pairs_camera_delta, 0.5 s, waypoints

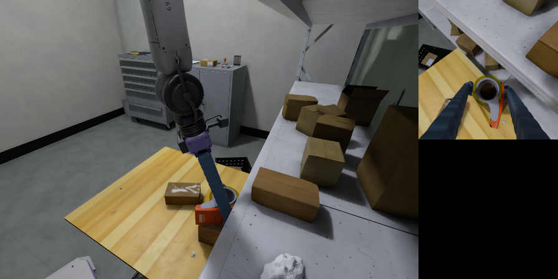R 50 212 638, 28 77 58, 21 54 -82, 113. Camera 620, 1 -87 -49

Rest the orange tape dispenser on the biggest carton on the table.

position x=-1 y=+3 z=+1 rotation rx=+0.0 ry=+0.3 rz=+0.3 grip=+32
